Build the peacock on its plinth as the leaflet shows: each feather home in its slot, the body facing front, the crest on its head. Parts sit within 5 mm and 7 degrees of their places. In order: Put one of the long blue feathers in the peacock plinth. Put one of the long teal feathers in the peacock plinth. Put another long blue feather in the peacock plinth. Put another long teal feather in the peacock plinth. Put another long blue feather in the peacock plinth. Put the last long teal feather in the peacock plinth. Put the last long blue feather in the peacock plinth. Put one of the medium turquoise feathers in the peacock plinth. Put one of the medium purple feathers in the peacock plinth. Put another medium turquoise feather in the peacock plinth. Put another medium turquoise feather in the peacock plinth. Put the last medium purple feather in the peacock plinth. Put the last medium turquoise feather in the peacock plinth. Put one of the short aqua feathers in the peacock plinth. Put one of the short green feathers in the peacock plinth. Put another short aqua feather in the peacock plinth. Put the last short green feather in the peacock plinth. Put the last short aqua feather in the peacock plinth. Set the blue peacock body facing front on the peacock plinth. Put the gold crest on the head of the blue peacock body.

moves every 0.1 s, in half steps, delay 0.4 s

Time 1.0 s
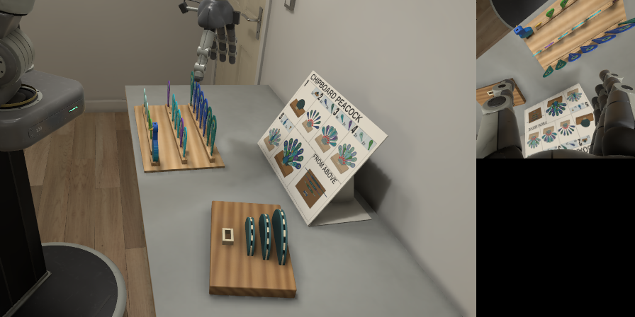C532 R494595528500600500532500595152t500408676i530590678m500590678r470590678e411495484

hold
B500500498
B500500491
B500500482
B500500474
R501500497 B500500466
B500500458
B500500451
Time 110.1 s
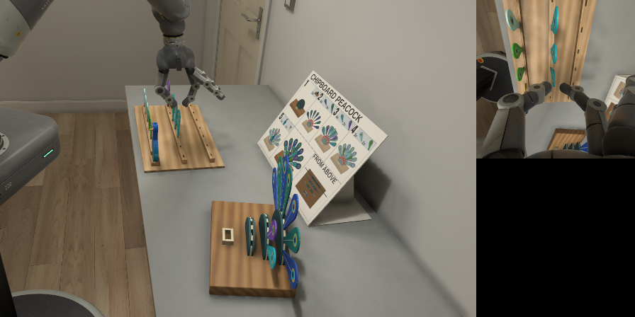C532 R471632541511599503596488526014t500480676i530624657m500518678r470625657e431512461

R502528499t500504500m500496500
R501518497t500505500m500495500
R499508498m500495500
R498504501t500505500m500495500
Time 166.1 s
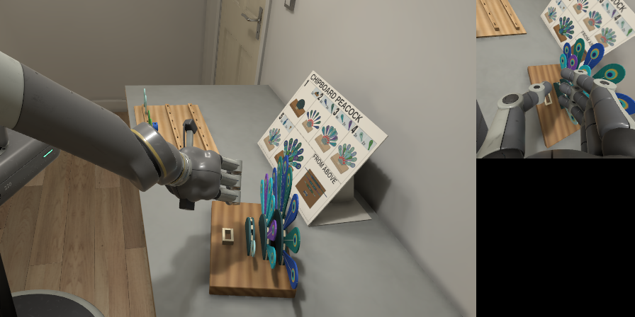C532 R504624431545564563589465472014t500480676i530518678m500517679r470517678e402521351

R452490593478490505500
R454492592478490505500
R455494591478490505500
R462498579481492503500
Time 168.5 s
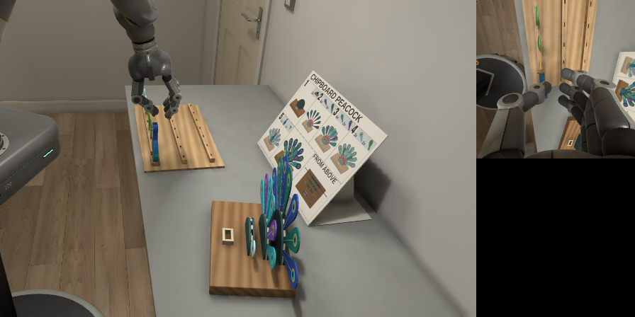C532 R459628520519597512595479521014t500480676i530518678m500517679r470517678e427501436

R486528525
R495520512
hold
R498500501
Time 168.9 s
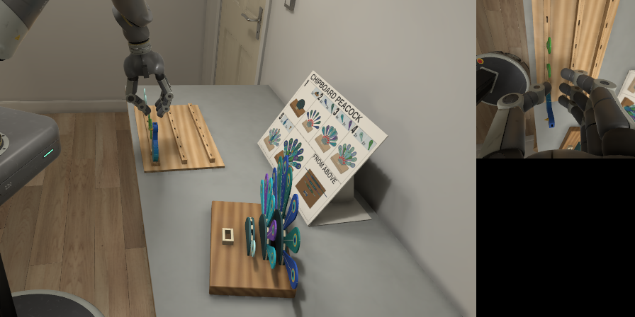C532 R451637534518598504595482526014t500480676i530518678m500517679r470517678e434510452

hold
hold
R499514498
R499526498
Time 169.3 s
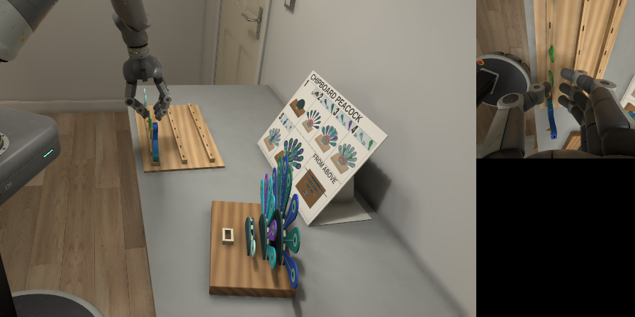C532 R451640536518598505595482526014t500480676i530518678m500517679r470517678e435512454

R501532497
R501530497t500504500i500496500m500495499r500496500
R499518498500498500500m500494499r500495500
R500508500t500504500i500496500m500494500r500495500
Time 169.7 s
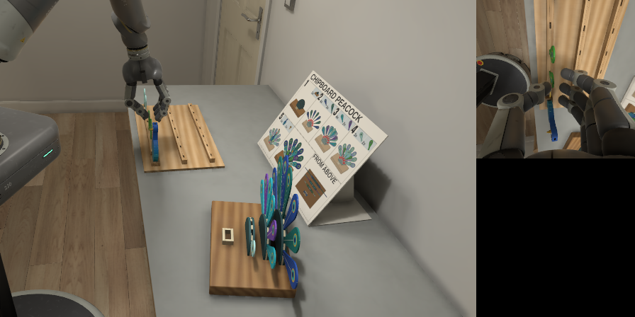C532 R451642536518598505595482526014t500480676i530518678m500517679r470517678e436513455

Rt500504500i500495500m500495500r500495500
R500502500t500504500m500495500r500495500
Rt500504500i500495500m500495500r500495500
R498496501t500499500i500495500m500499500r500496500
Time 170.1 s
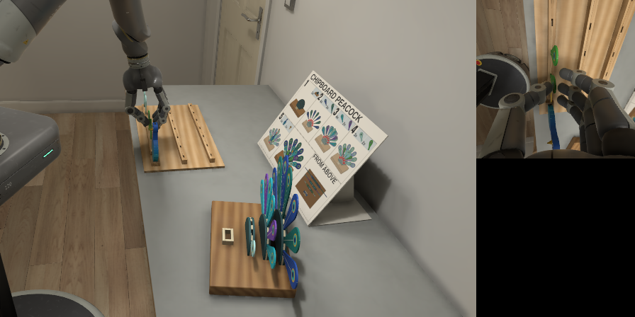C532 R451647535518598505595482527005t500484676i530514678m500512678r470513678e437515457

R500482500t500502499i500500499m500498499r500499499
R501468497t500505498i500499499m500496498r500499499
R510454488t500509496i500498498m500495497r500497498
R520446474503502501500t500509496
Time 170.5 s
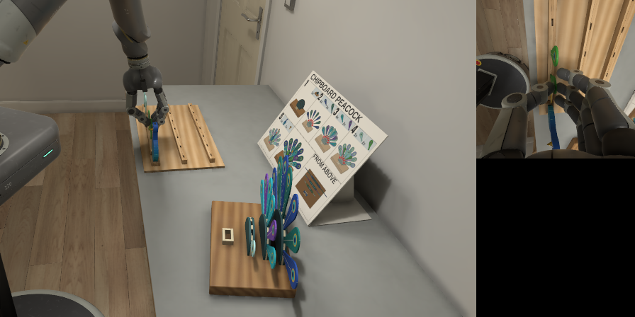C532 R451647535518598505595482527000t500486676i530509678m500510679r470508678e437515457

R537448449504504500500m500494498
R550452428506504499500m500493498e479462421
R555458415508504498500t500506498e472462413
R552464409508504498500m500492497e460462419
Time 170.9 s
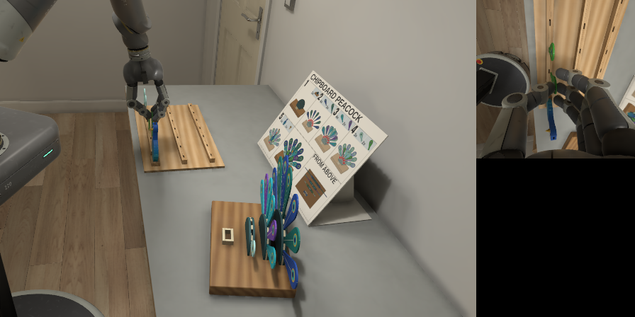C532 R453638533518598506595482526000t500488675i530507676m500510678r470505677e434509450

R548472407510506497500e440460437
R549476404511506499500e424460454
R548480402511506499500i500499500r500499500e421466467
R548482402512508496500e428474475
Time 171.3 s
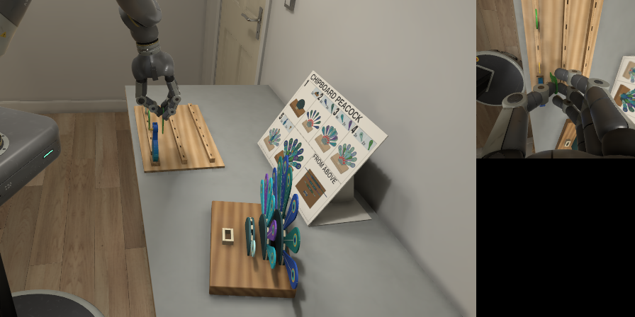C532 R464628515520597511595478522000t500489675i530506676m500510679r470505676e427501432

R548484402512508496500e438480481
R547486401512508498500e450486483
R545490402512508498500e463492486
R545492402512508496500e476496485
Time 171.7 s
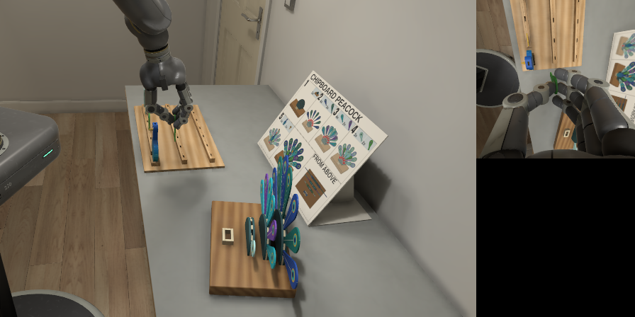C532 R475623494523596519596474515000t500489675i530506676m500510679r470504676e410493424

R544494402512508496500e491498478
R545496402514506497500e504502469
R545500402514506497500
R548502402512506496500m500491496
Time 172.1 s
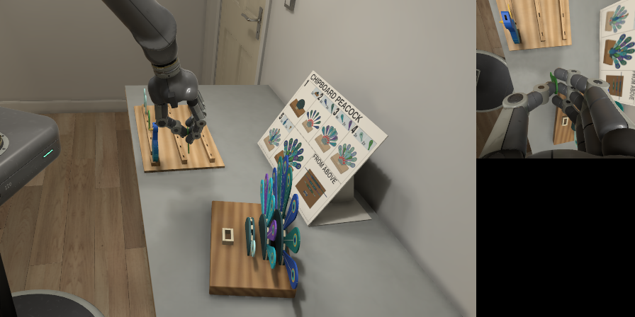C532 R485621472526593527596471506000t500489675i530506676m500510679r470504676e401491420

R548504402512506496500
R550506401512508496500
R550510401512508496500
R552514405510506497500
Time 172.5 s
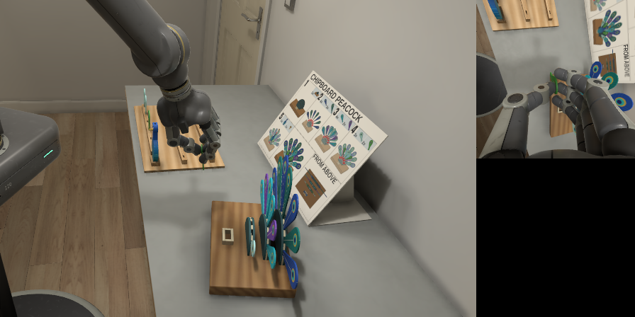C532 R496620450530589534595469498000t500489675i530506676m500510678r470504676e404492412

R555518408510506497500
R555520410508506498500
R550524424505504497500
R544526443505502497500
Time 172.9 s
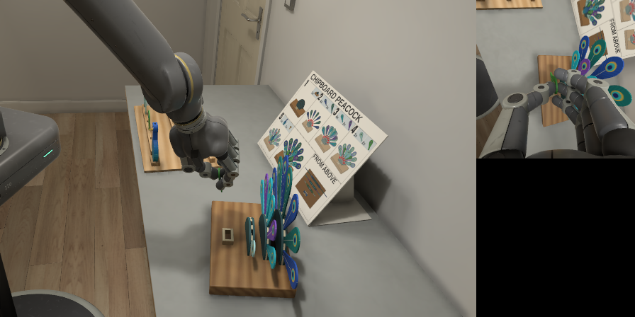C532 R507622429534585541594467490000t500489675i530506676m500510678r470504676e411496397

R534524466
R523520483
R512512496499502498500
hold
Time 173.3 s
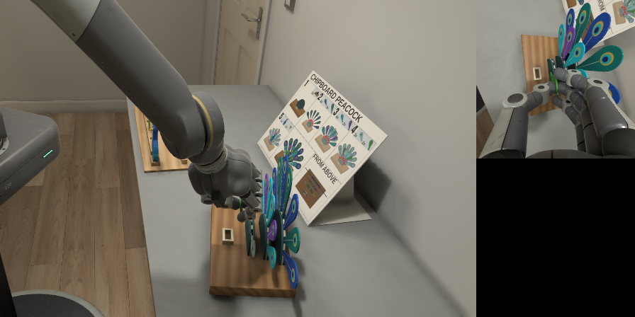C532 R518628412536582545593467486000t500489675i530506676m500510678r470504676e420505382

hold
hold
R500500500
R498504501
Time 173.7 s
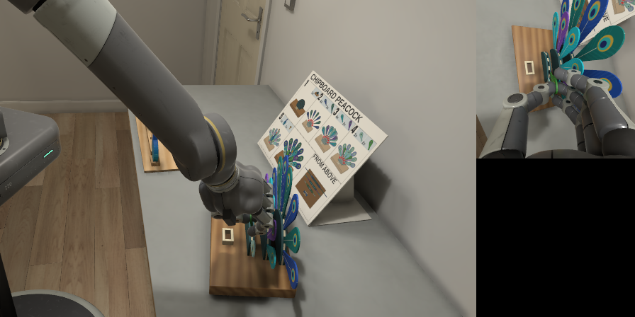C532 R522630410537581545593466485000t500489675i530506676m500510678r470504676e423508380

R499508503499502498500
R500510504
R499510507
R499510507
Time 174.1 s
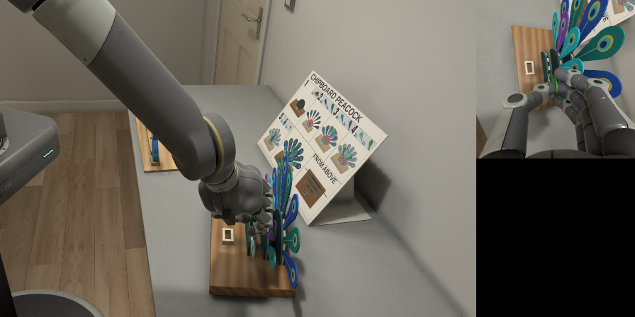C532 R521631410537581545593466485000t500489675i530506676m500510678r470504676e423508380

R498510505
R500508504
R502506504
R504504503501500497500
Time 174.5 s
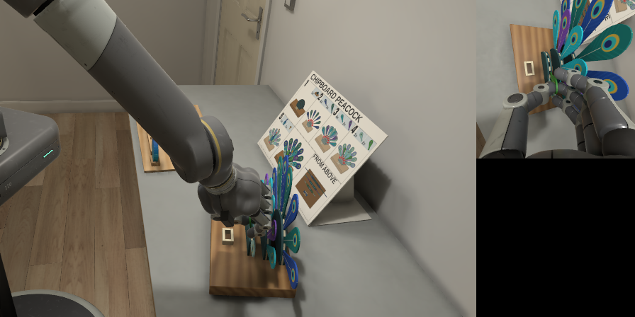C532 R522633411538581544592465484000t500489675i530506676m500510678r470504676e424509379

R505502502502502495500
R505502502502506490500
R507504501500508487500
R506506503501508484500m500490496
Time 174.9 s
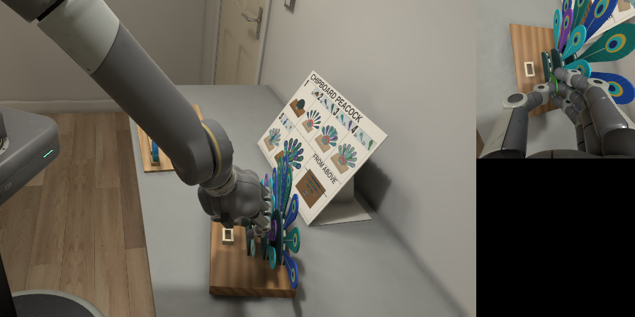C532 R522635412539581544592465484000t500489675i530506676m500510678r470504676e424510378

R505506504501508484500
R504506503500506487500
R505508504500504491500
R505510504501504493500
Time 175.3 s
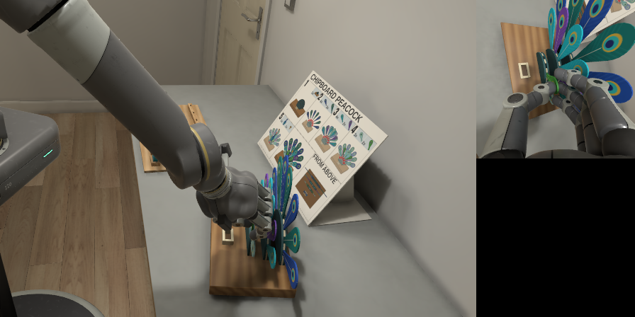C532 R524635412548577542588457480000t500489675i530506676m500511679r470504676e422512371

R503510505
Rt500504499m500488495
hold
hold
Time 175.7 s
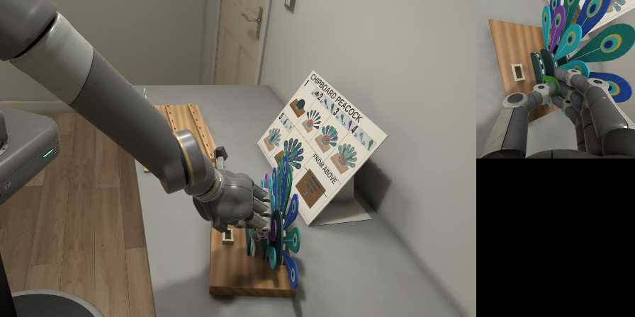C532 R525637413555573540583450476000t500489675i530506676m500511679r470504676e419518362

Rm500489495
R500502500t500502499m500496498
R498502501t500499500m500501500
Rt500498500i500502500m500502500r500502500
R498500501t500496500i500504500m500502499r500504500
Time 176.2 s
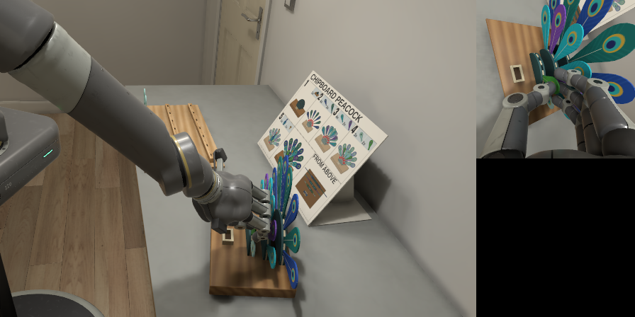C532 R525638413556573540583450476000t500489675i530506676m500511679r470504676e419519361

R497498499t500495500i500505500m500503499r500505500
R496486493t500493501i500507501m500504499r500509501
R495474491t500495501i500506502m500503500r500509502
R484468508t500497501i500505502m500501500
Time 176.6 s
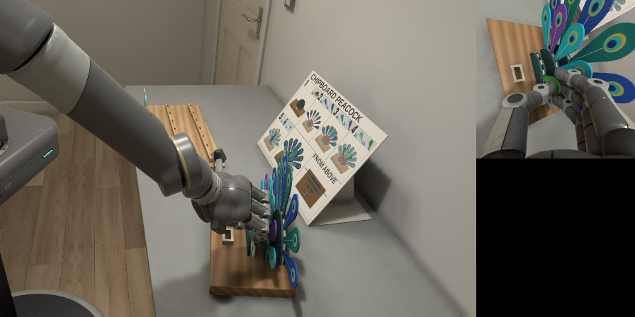C532 R524638413556573540583450476003t500488675i530506676m500514680r470504676e419519361

R469466532498498501500t500498500i500505501m500501499r500505501
R456470559495498503500
R451476582494498505500t500499500r500502500
R449482592494496505500
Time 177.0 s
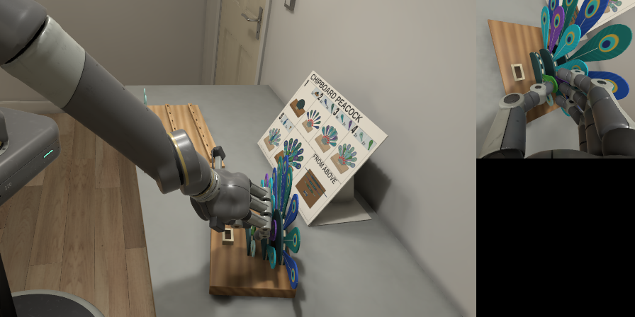C532 R523634412556573540583450476012t500482675i530513677m500517679r470513677e415515363

R448488595493494504500r500501500
R449492597491494505500
R451494596492494506500
R455496591492494506500m500499500
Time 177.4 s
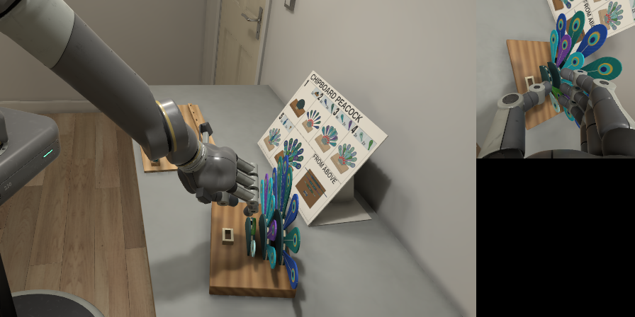C532 R513628427553575538585451479014t500481675i530517678m500518678r470517678e411505375

R458498583492494506500
R465500570494494505500
R473500552495496503500
R481500537496498502500
